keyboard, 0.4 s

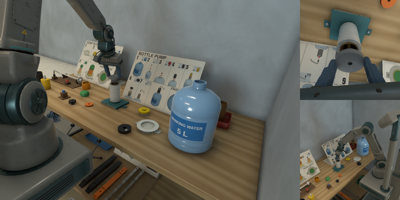R -173 264 855, 11 94 33, -96 0 29, 53. Base. Camera 429, 2 42 91, 100 -5 0

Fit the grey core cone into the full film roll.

> f23 x10
